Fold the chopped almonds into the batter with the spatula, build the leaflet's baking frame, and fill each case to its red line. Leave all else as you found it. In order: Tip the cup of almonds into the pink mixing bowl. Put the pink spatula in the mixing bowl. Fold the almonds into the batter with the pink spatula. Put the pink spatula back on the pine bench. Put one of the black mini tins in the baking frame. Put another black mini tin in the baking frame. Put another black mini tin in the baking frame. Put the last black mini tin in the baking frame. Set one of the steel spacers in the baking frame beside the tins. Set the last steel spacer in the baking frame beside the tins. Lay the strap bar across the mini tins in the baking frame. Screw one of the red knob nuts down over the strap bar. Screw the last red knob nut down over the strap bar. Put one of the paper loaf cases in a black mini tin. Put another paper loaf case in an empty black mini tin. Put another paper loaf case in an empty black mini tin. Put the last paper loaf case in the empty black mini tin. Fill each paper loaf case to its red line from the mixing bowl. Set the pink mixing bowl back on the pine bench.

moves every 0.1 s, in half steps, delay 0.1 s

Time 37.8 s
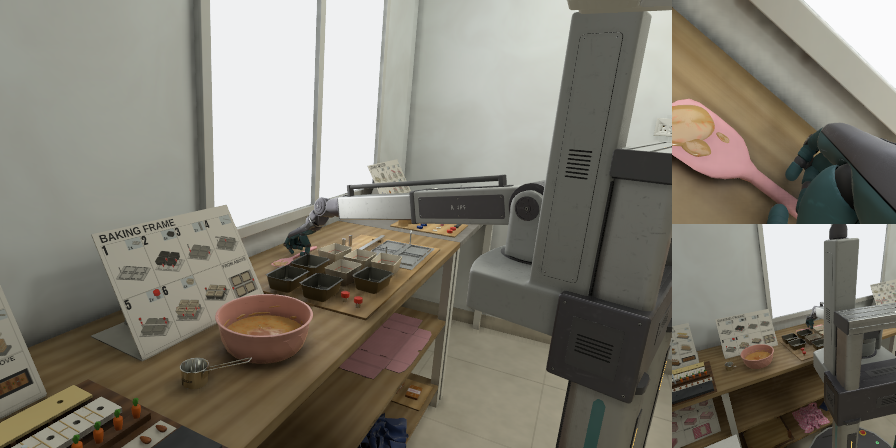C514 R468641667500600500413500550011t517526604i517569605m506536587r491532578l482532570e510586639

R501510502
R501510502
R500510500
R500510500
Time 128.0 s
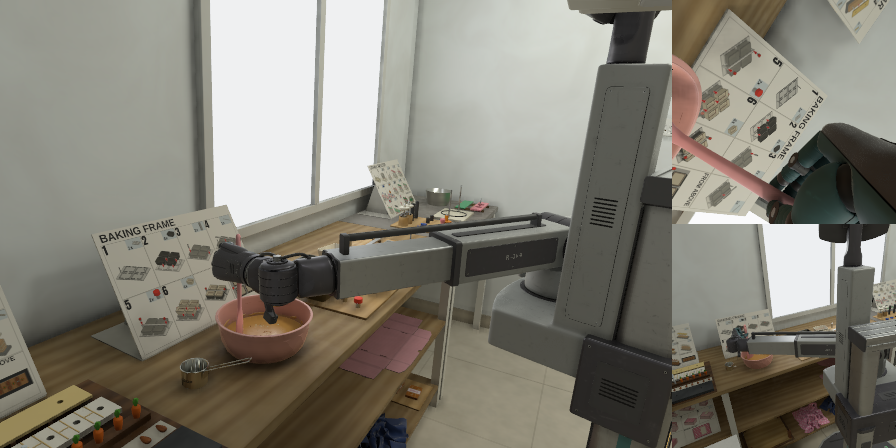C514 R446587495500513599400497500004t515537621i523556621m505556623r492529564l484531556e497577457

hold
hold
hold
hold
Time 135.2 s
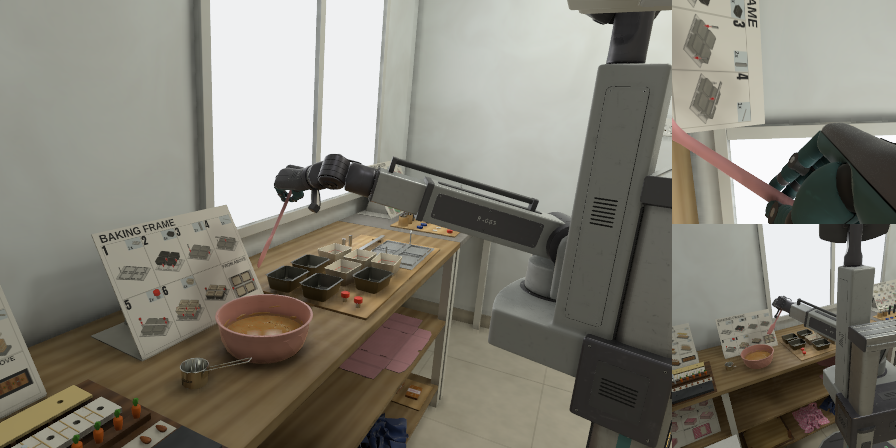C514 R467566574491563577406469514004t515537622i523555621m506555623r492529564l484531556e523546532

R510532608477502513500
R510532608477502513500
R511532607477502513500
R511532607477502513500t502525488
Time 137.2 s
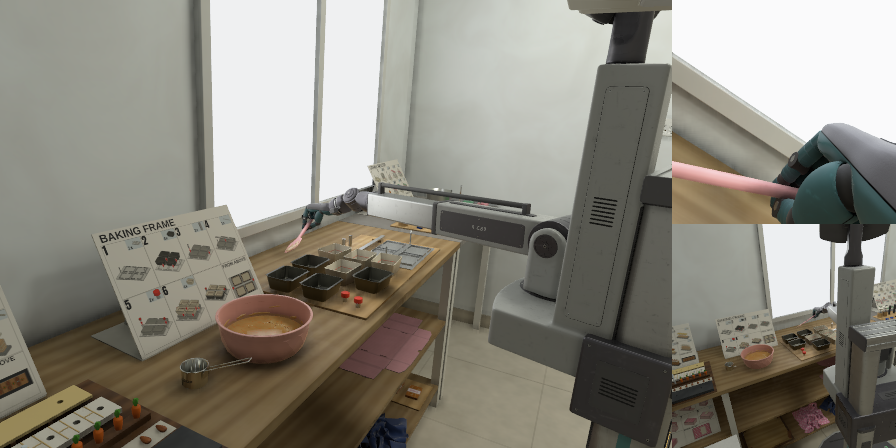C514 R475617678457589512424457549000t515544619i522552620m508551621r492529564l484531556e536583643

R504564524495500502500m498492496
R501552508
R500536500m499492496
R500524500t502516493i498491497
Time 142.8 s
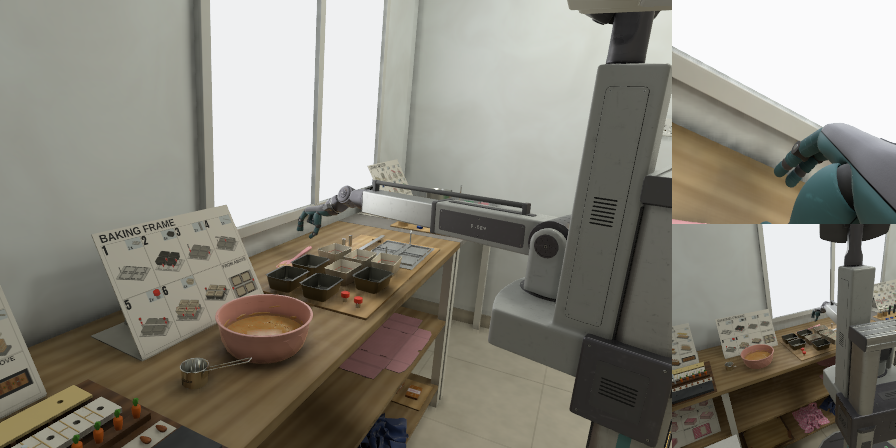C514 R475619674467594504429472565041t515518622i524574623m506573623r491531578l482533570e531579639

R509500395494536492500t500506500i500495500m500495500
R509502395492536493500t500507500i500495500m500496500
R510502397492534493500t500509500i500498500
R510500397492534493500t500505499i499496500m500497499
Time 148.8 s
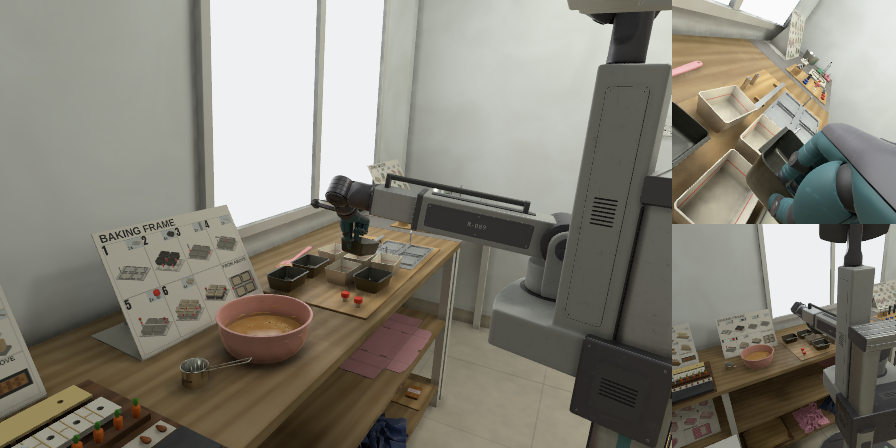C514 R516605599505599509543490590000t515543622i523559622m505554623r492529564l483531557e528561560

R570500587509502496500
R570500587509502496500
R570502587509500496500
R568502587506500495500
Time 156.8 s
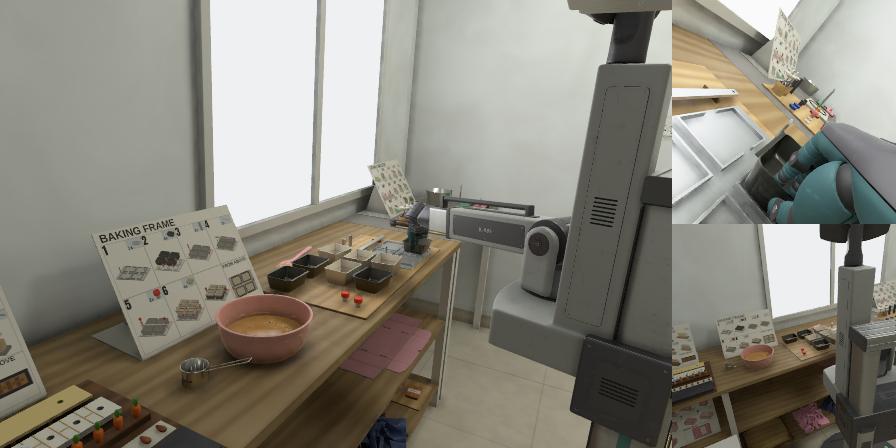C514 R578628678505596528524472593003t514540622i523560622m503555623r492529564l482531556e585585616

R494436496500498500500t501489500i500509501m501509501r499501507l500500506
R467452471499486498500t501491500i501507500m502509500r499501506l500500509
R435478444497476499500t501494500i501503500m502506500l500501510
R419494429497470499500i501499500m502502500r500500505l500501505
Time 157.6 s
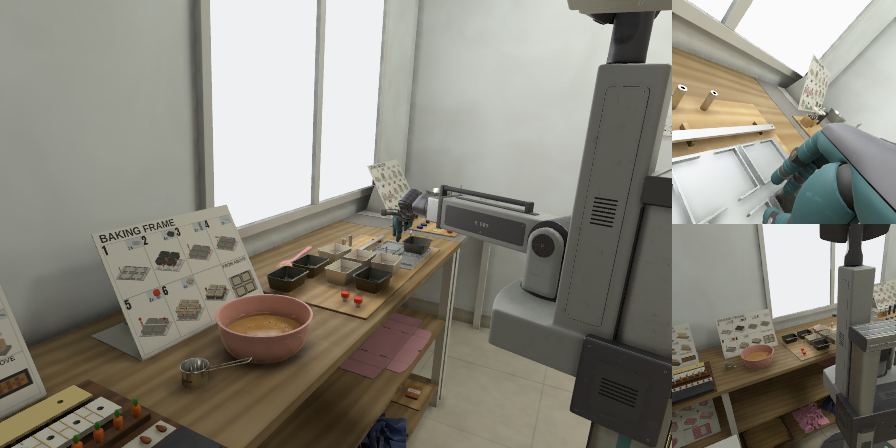C514 R556615657500597526495474596020t515530622i524566623m506565623r492530576l482532567e576574597

R416502426496468500500r500501502l500500503
R416502426495466498500
R416502426495466498500
R414502427496466500500
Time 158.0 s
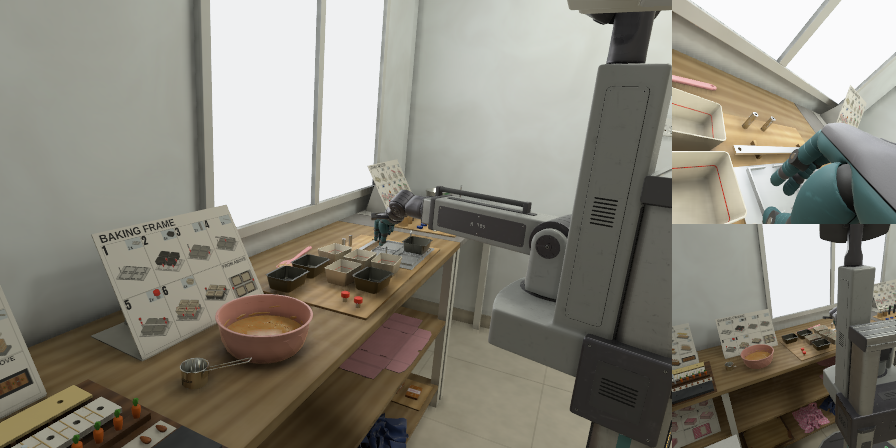C514 R540615643496597524475476594020t515530622i524565623m506565623r492531578l482532570e570573589

R414502427496466500500
R416500426496468500500
R416500426495468498500
R416502426495466498500
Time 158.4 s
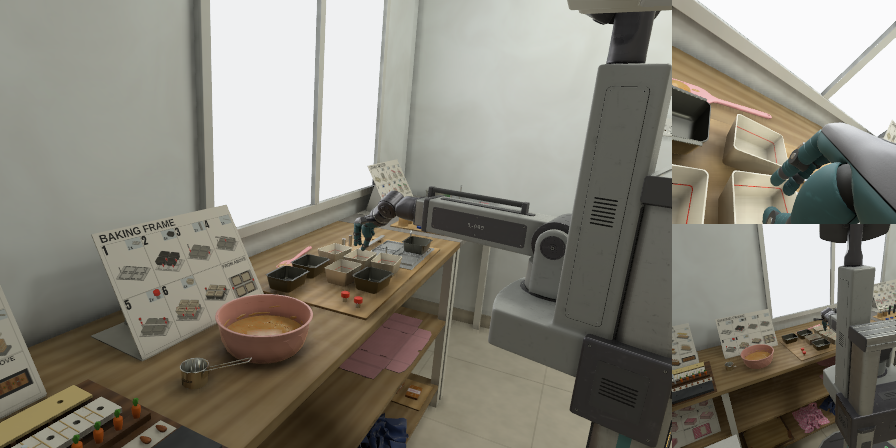C514 R522615627492598520453479586020t515530622i524565623m506565623r492531578l482532570e562573580

R414502427496466500500
R414500427496466500500
R414500427495466498500
R416500426495468498500
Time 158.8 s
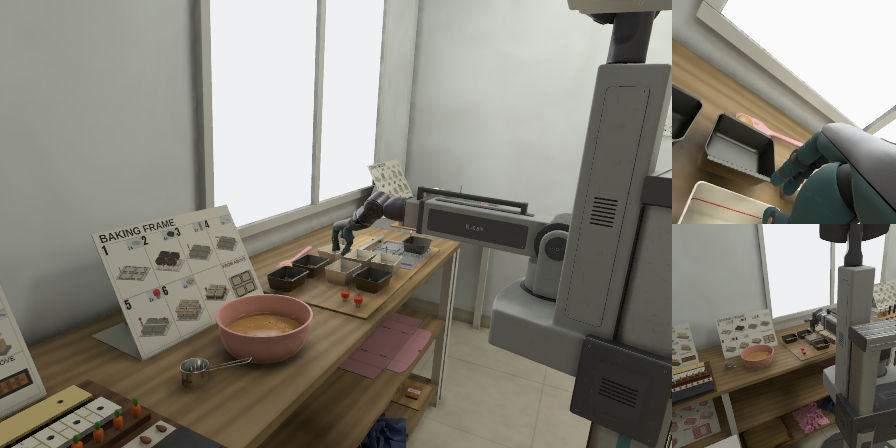C514 R502615609490598515431482570020t515530622i524565623m506565623r492531578l482532570e549571571

R416502426494468501500
R415502429494468501500
R418508432496468500500
R436528446496474500500
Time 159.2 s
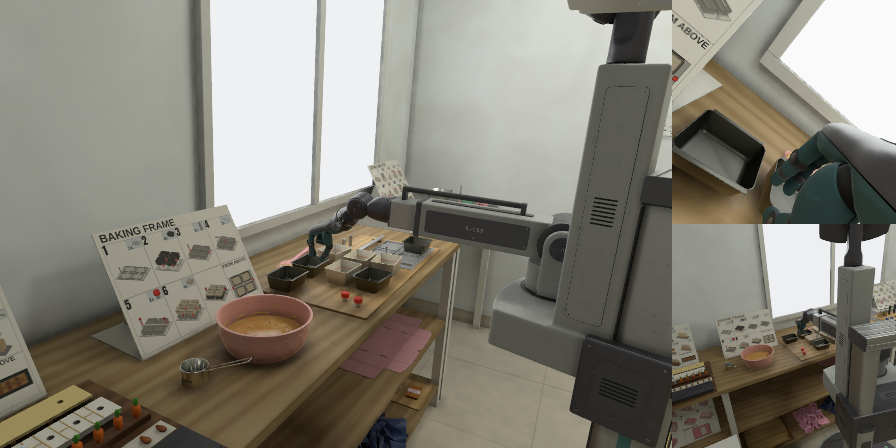C514 R484616593488599509416485552020t515530622i524565623m506565623r492531578l482532570e536571566

R457546464497482499500
R477544484
R491530495498496501500
R500514500
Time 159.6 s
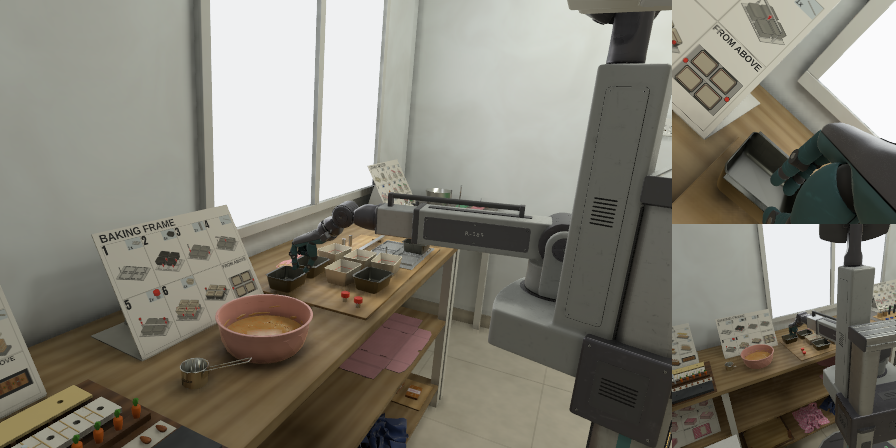C514 R476624585488599507411486543020t515530622i524565623m506565623r492531578l482532570e531577564

hold
hold
hold
hold
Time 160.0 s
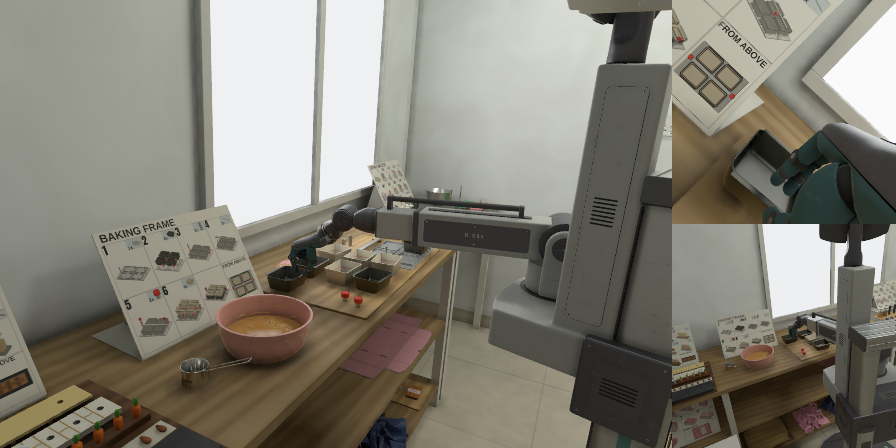C514 R476625585488599506411486543020t515530622i524565623m506565623r492531578l482532570e531578564

hold
R500500504
hold
hold
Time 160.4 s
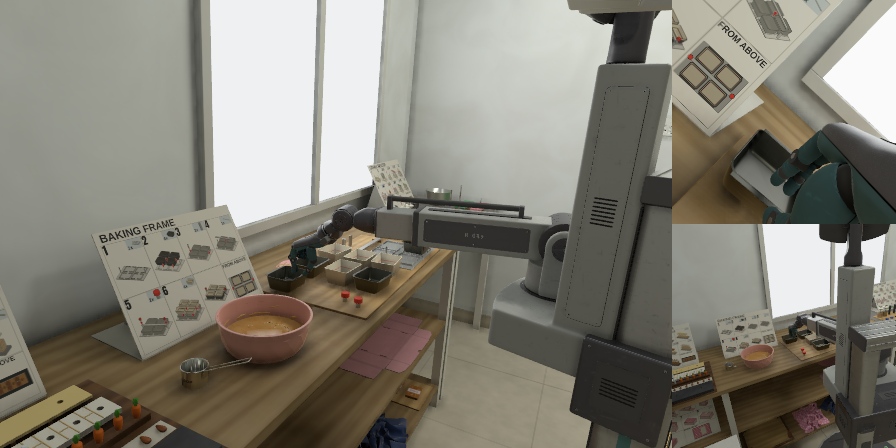C514 R476625585488599506411486543020t515530622i524565623m506565623r492531578l482532570e531578565

hold
R501514502498502501500
R501530502
R501534502
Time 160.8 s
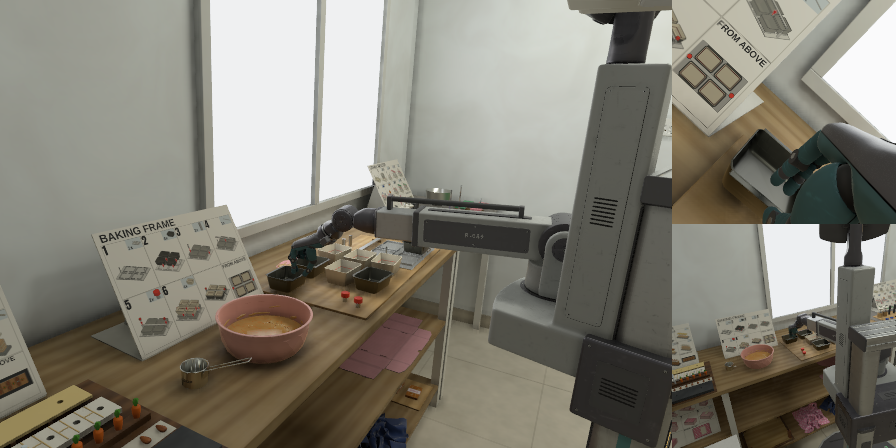C514 R476627586488599506411486543020t515530622i524565623m506565623r492531578l482532570e531581565

R499528503
R499516503
hold
hold
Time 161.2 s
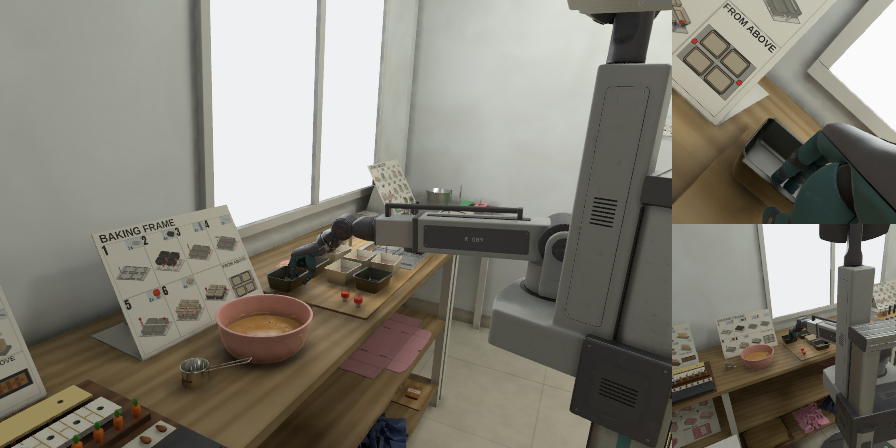C514 R476632586488599506411486544020t515530622i524565623m506565623r492531578l482532570e531584565

hold
Rt500503500i500495499m500497500
Rt500505500i500493499m500495500
hold
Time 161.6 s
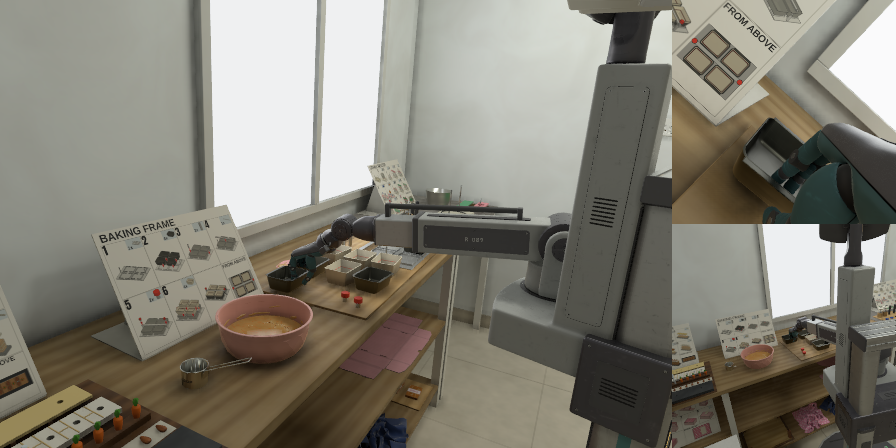C514 R476632586488599506411486544019t515531622i524564623m506564623r492531578l482532570e531584565

Rt500505500i500498500m500495500
Rt500504500i500497499m500495500
Rt500504500i500496499m500495500
Rt500504500m500495500
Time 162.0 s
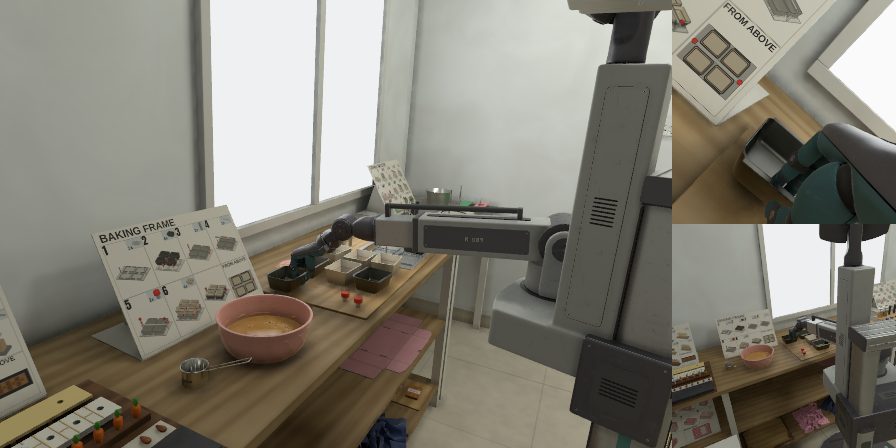C514 R476632586488599506411486544005t515537622i524557622m506557623r492531578l482532570e531584565

Rt500504500i500502501m500495500
Rt500501500i499500500
Rt500499500i500497499m500500499
hold
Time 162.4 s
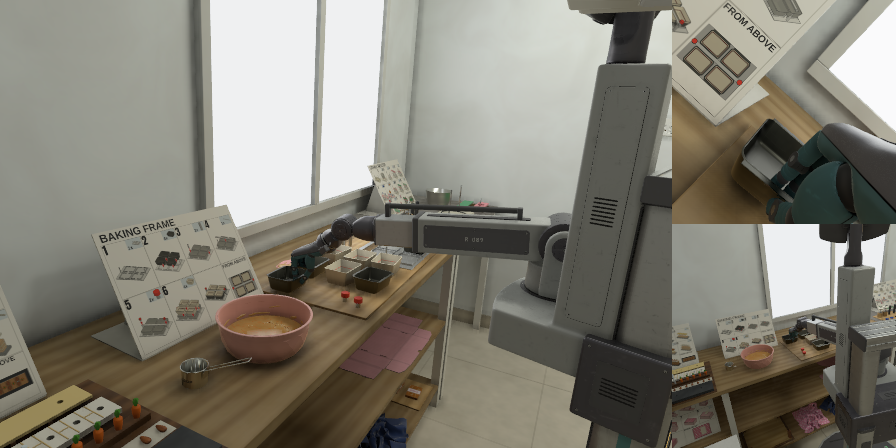C514 R476632586487599506411486543002t515539623i523557622m506554624r492531578l482532570e531584565

hold
Rt500506498i500501500m500498499
Rt501512496i499499500m500495499r500499497l501500498
Rt502518493i498496499m499492497r500499496l501499496
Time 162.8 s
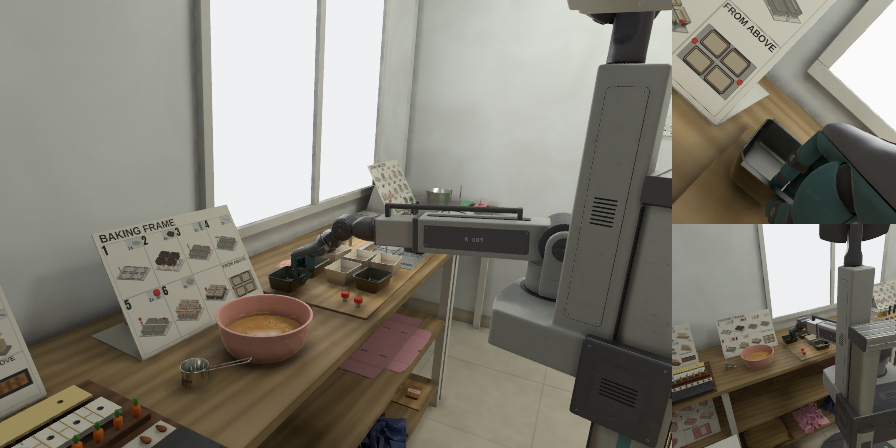C514 R476632586488599506411486544001t515539622i524555621m506554622r492531578l482532570e531584565

Ri498493498m499491496r500499496l502499496
R499488503i498492497m499490495r500499496l502499496
R499468503501500502500r500499496l501500496
R499442503r500499496l501499496
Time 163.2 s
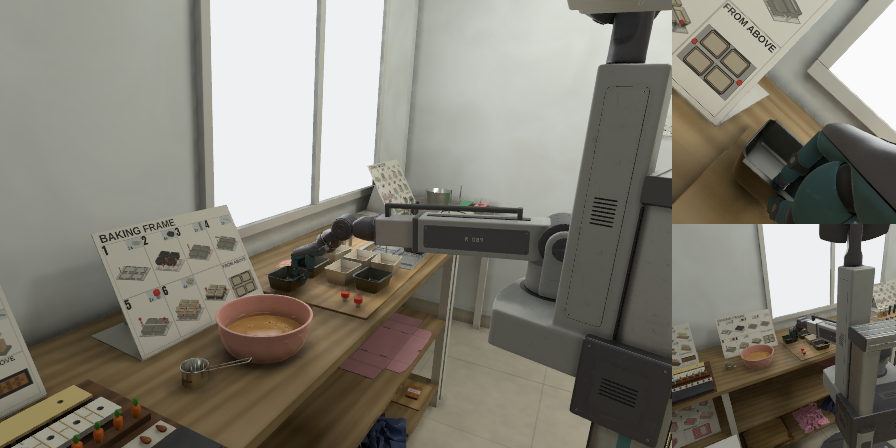C514 R475630586487599506411486543000t515541622i523554621m506553623r492530574l483531565e531581565

R499422503r500499496l501499496
R508418518r500499496l501500496
R526430543r500499496l500500497
R545454570501500502500r500499496
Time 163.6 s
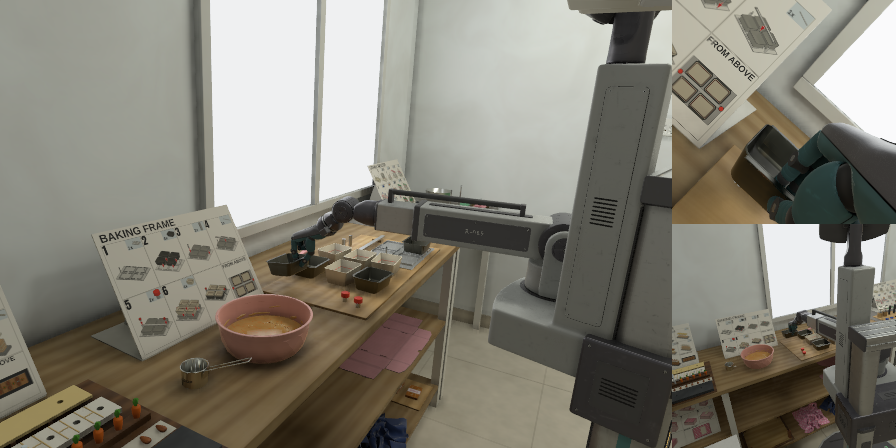C514 R476616587487599506411486543000t515541622i523555621m506553623r492529570l484530560e532571566

R554480585502500504500r500500496l500500498
R559496592502500504500
R564502592502500504500
R569500589502500504500r500500497
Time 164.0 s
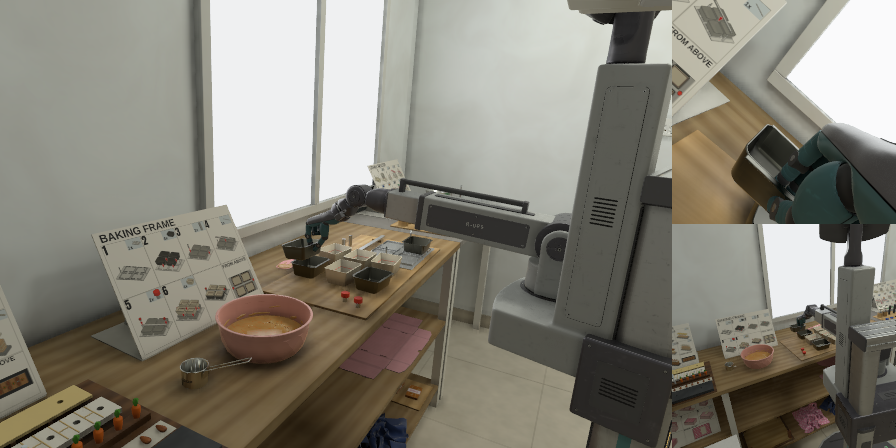C514 R487610603485599507411484543000t515541622i523555621m506553623r492528566l483531557e542567579

R574500585502500504500
R577500582502500504500
R580500578502500504500
R582500575
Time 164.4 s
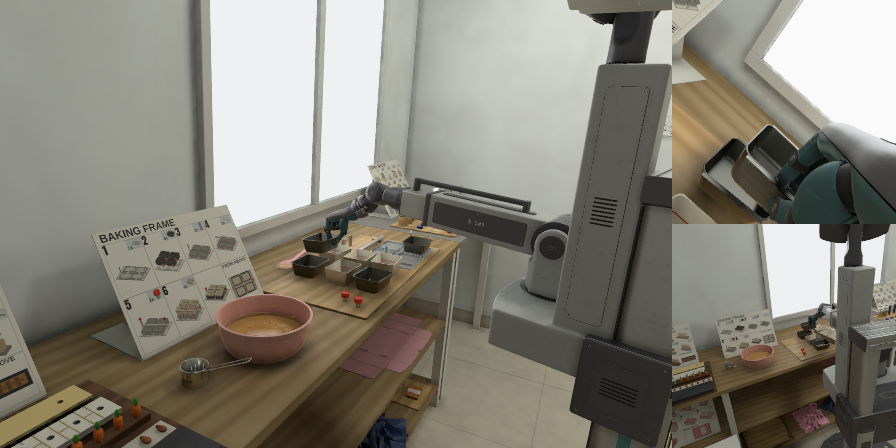C514 R504610623482598508412480543000t515541622i523555621m506553623r492528565l483531556e560568596

R587500570503502503500
R589502565
R592502561502500504500
R595500558
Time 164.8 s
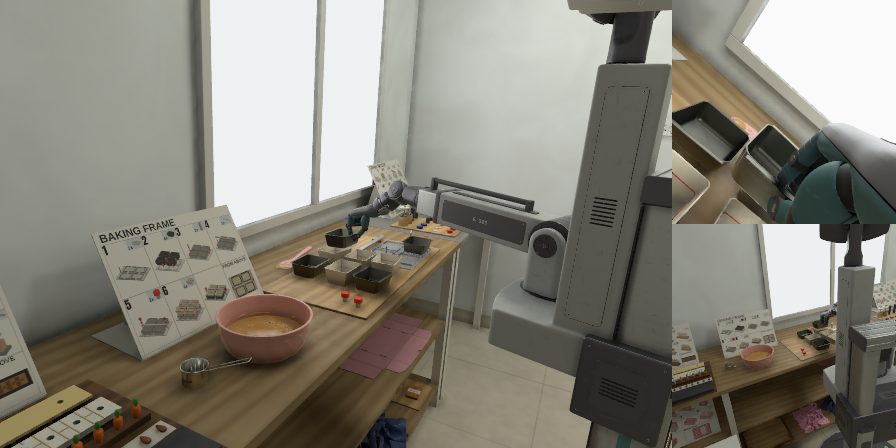C514 R520610636480597509412478543000t515541622i523555621m506553623r492528565l483531556e572569604

R598500552501500502500
R599502547503500503500t501515494i499493498r499501498
R601502544
R603502539501502502500
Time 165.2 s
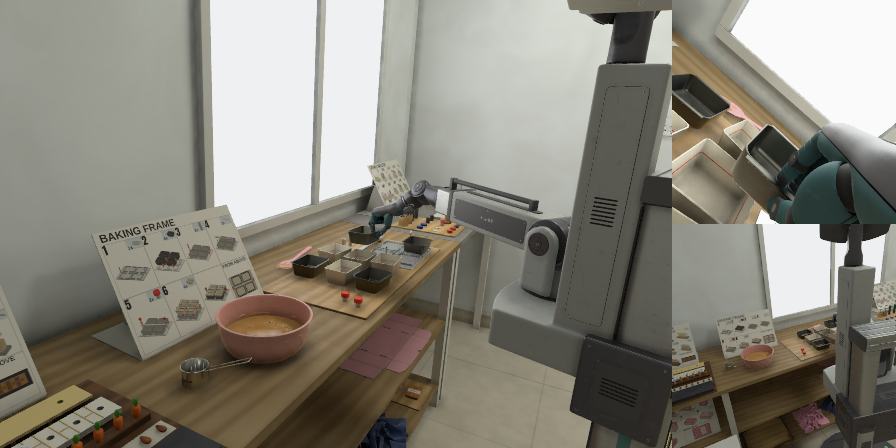C514 R544611649476597511413474542000t515541622i523555621m506553623r492528564l483531556e595570614

R605500533501502502500
R605500527502500504500
R607502524
R594516519501500502500
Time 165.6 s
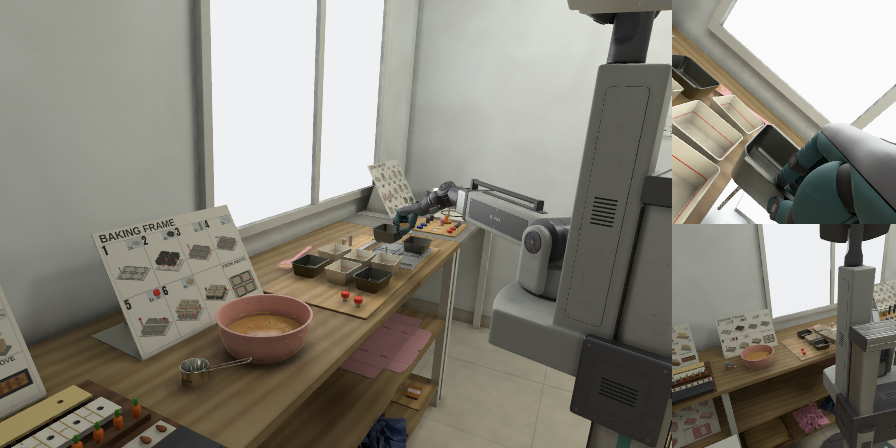C514 R564610655474596512414472542000t515540622i523554621m506553623r492529564l483531556e609571617

R572536513
R544554509
R518560505
R501552502
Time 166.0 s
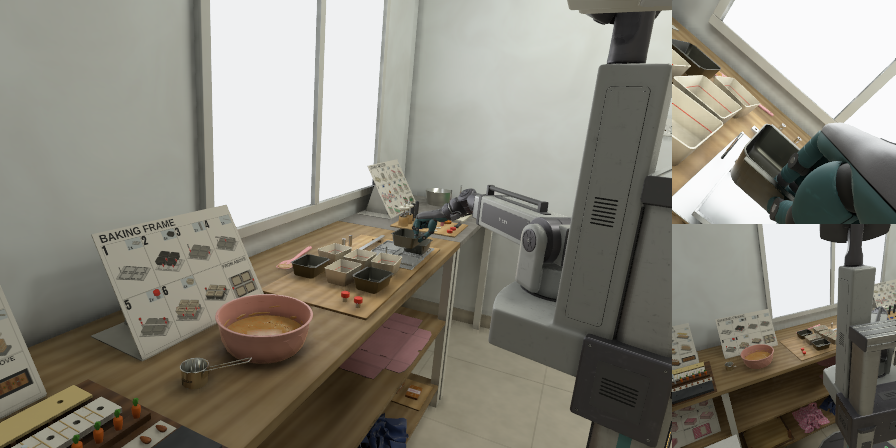C514 R580619658473595512414470542000t515540622i523554621m506553623r492529564l483531556e623580619

R498536501
R498522501
hold
hold
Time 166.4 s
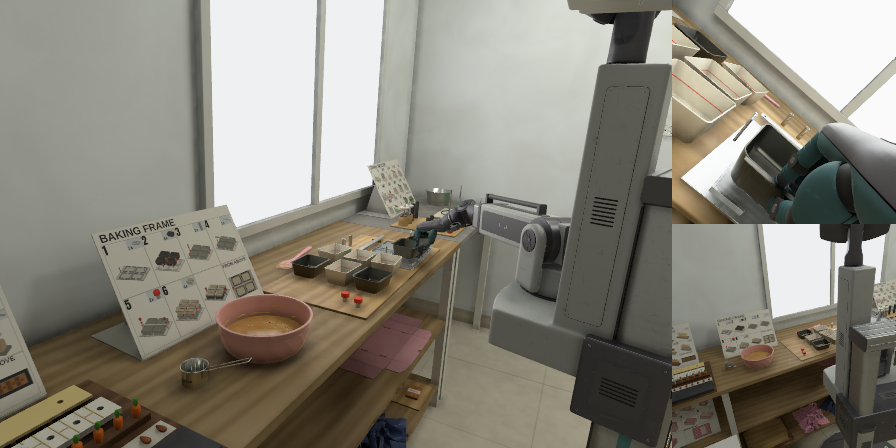C514 R580626658473596512414471542000t515540622i523554621m506553623r492529564l483531556e623584619

hold
hold
hold
R497500499t500515494m499490495
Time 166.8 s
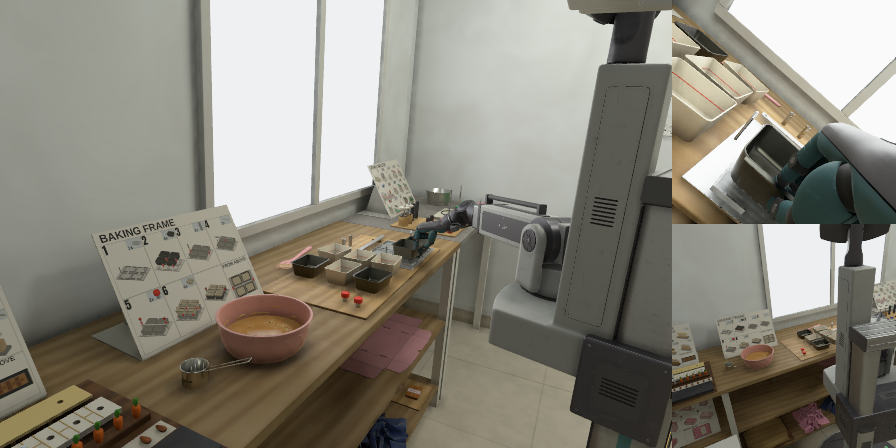C514 R580626658473596512414471542000t515540622i523554621m506553623r492529564l483531556e623584619

hold
R498500501501500502500
hold
hold
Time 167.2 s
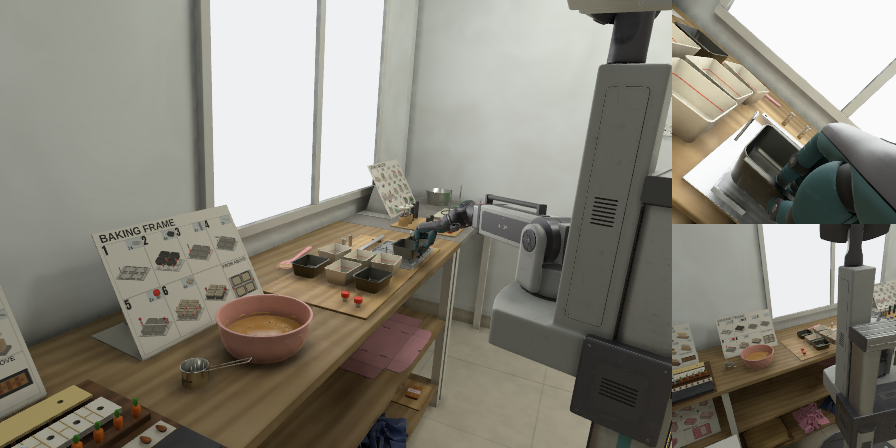C514 R580626657473595512414470542000t514540622i523554621m505553622r492529564l483531556e623584619

R499504503497496497500
R497510503494494496500
R498516505494494496500
R497520503
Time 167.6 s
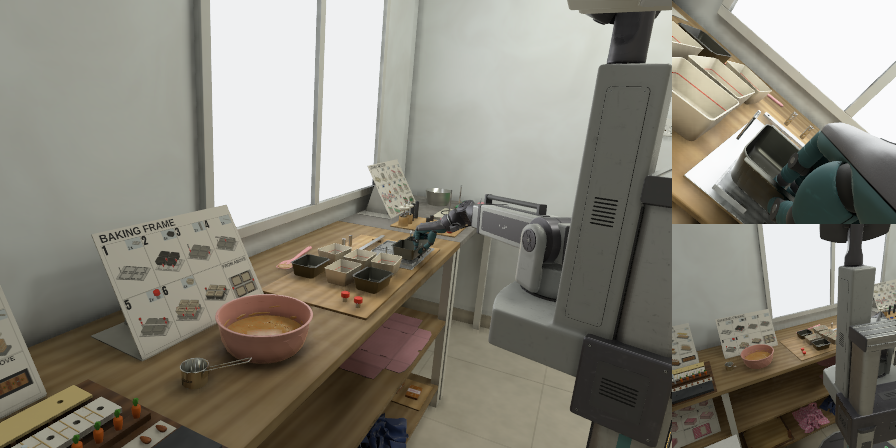C514 R580627658474596509413473540000t514540622i523554621m505553622r492529564l483531556e622585622

R498518501497498499500
R498514501
R498508501500500500500
hold
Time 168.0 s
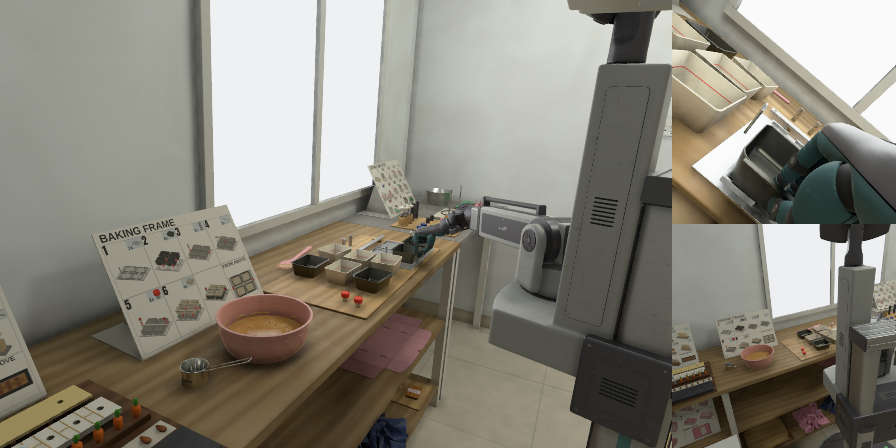C514 R580631658475596507412474539000t514540622i523554621m505553622r492529564l483531556e622587623

hold
Rt501511495i499495498m500492496r500500499
R501502502t500504499i500498500m500497499
Rt500499500i500501500m500501500r499500500l499500500
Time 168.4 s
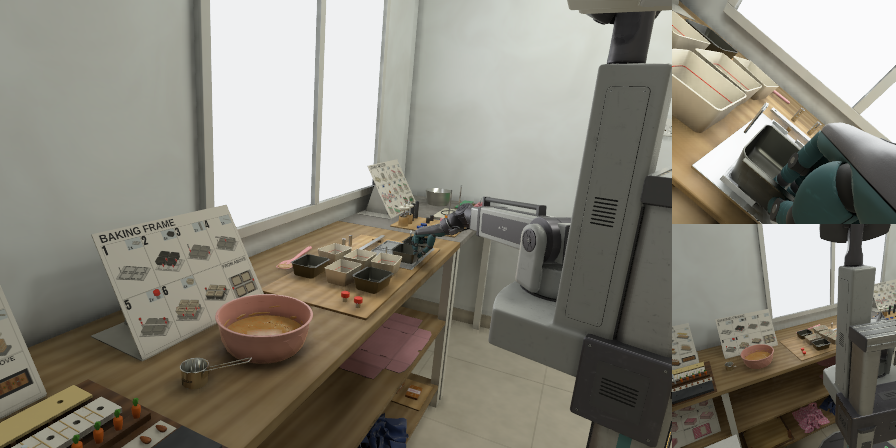C514 R580631658475596507412474539000t514540622i523554621m504553622r492529564l483531556e622587623

R500498500r499500500l499500500
R502486499i500501500m500501499r500500499l501500500
R502472499t500499499i500501500r501500500l501500500
R502460499t500497500i500503501m500503500
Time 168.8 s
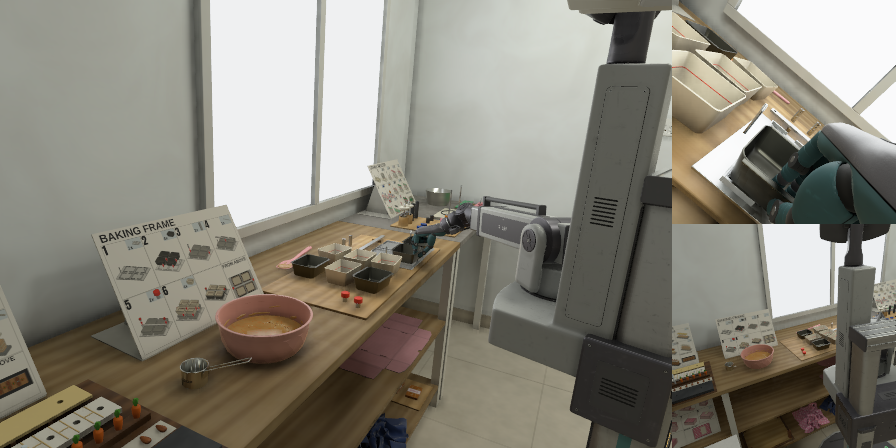C514 R580629658475596507412474539002t514539622i523556622m504555623r492528565l483531556e623584622

R500456500t500493499i500507501m500507500r500500503l500500502
R500466500t501491499i500510501m501511499r500499505l500500509
R500478500i500507501m501508500r499502509l500500507
Rt501497500i500502500m502504500l500501509
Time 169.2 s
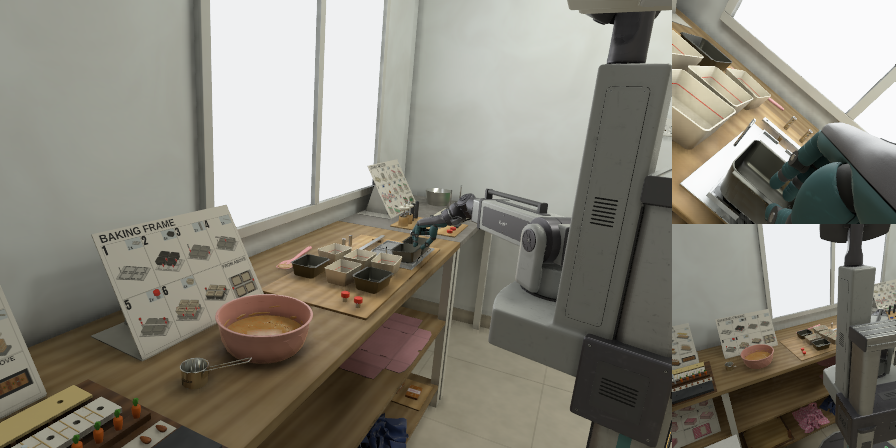C514 R580621657475596507412474539015t514532622i523563623m505562622r492528567l483530559e623579622

R499498503r499501504l500501506
Rt500501501r500501503l500501505
Rr500501503l500502504
R496498502t500501500i501499500m500499500l500501504
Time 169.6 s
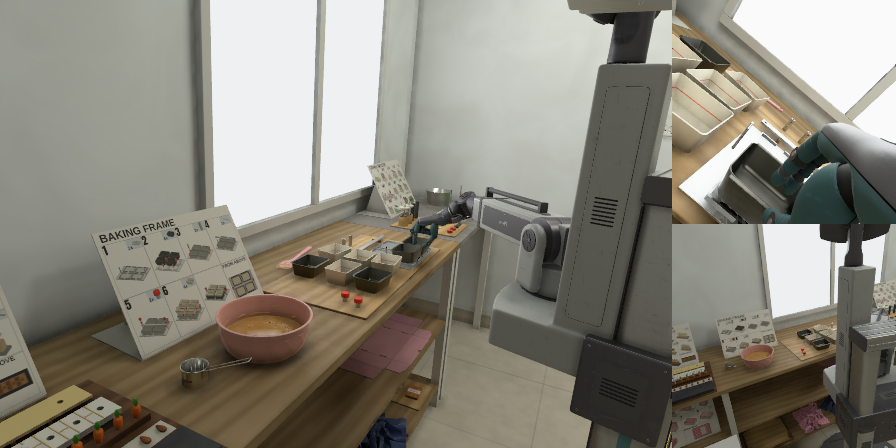C514 R581620658475596507412474539021t515529622i523565623m506566622r491530576l482531567e623578622

R483486510500506500500t500503499i500499500
R464474518500512500500t501514495i499493498m500494498r500500498l500500499
R438480533499522498500t500502500i500499500m500498500r500500499l500501501
R415494545498530496500t501507498i500496499m500497499r500500498l501500500
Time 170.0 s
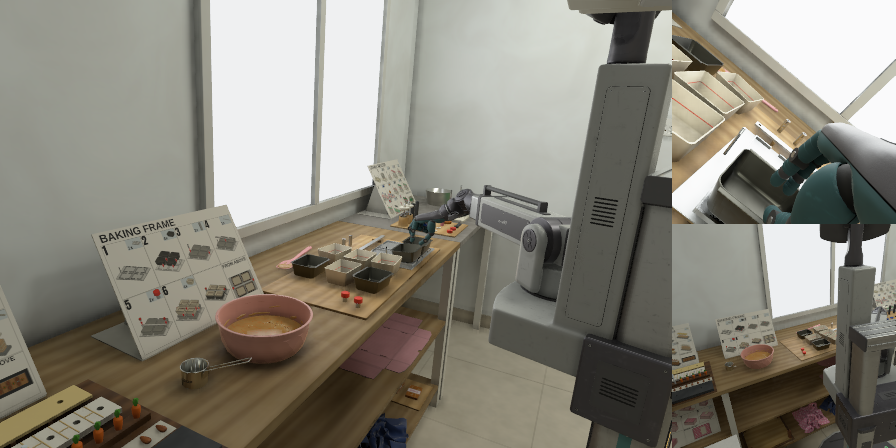C514 R576617660475597509414474545010t516537620i523561622m506562622r491531577l482532569e616575623

R403500548499534498500t502513494i499493498m499493497r500499496l501500498
R399500544501536497500t500497501i500502500m500501501r500500501l500500501
R399500535501538497500t499492503r500500501
R400500526499538498500i501506502
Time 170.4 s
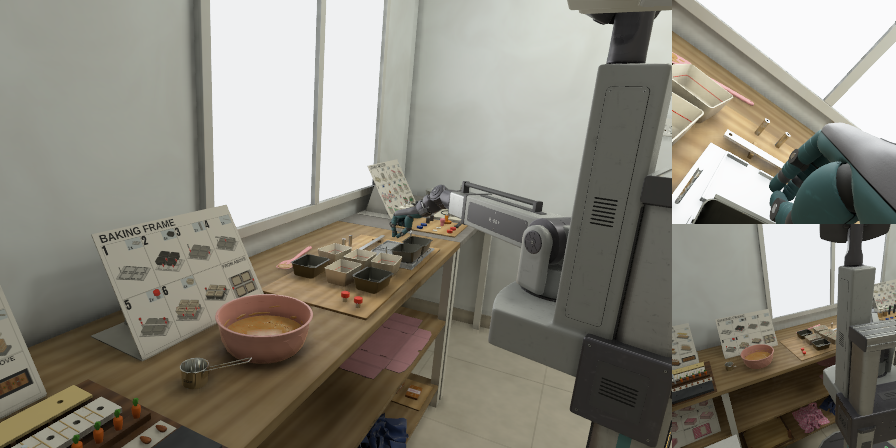C514 R556616670481597513428477565004t516541619i523559622m506560621r492531577l482532569e594574625

R400500517499538498500t499494502
R400500508499538498500
R403500496499538498500
R406500488499536498500
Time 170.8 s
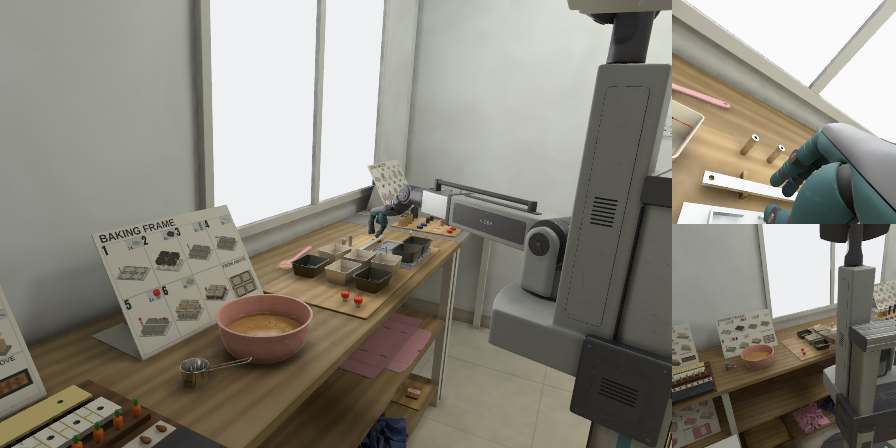C514 R538616673486598516445479581016t515532622i524563623m506563623r491531578l482532570e576573624

R409500478499536498500
R411500468499538498500
R412500457497538499500
R415500449497536499500
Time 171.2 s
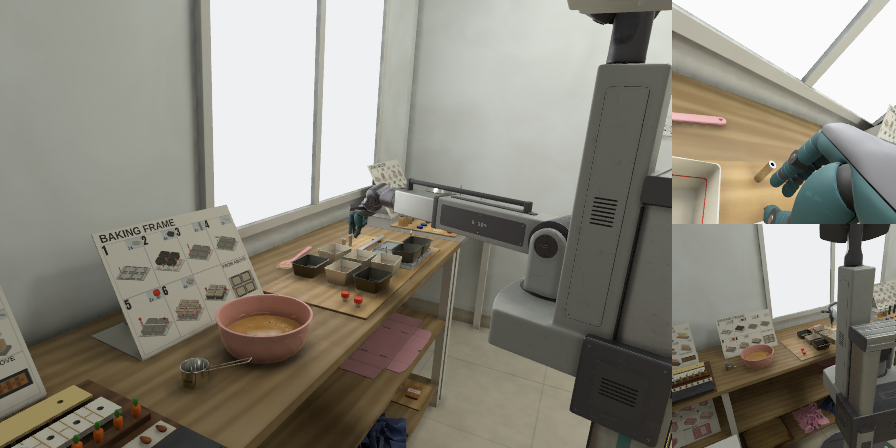C514 R518616668492598518469481593016t515532622i524563623m506563623r491531578l482532570e551573617

R419500438497536499500
R423500427497536499500
R427500421497534499500
R432500419497534499500
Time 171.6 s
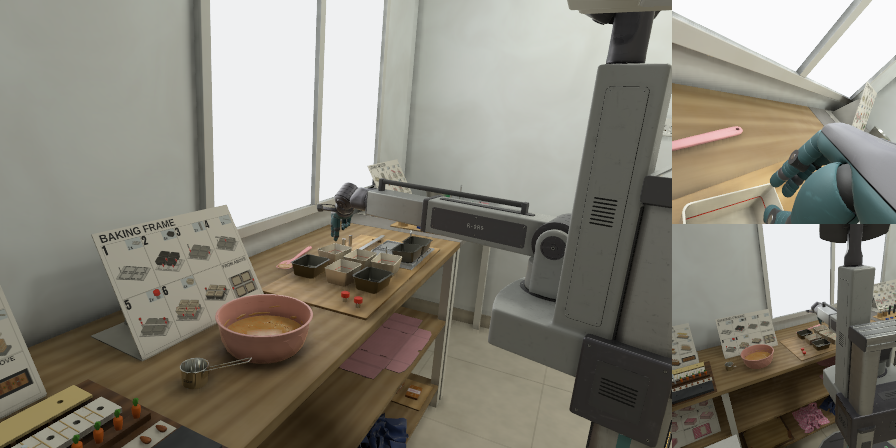C514 R501616655497598517495482598016t515532622i524563623m506563623r491531578l482532570e527572604

R439500414496532500500
R445500409496530500500
R451500408496528500500
R455502406496526500500
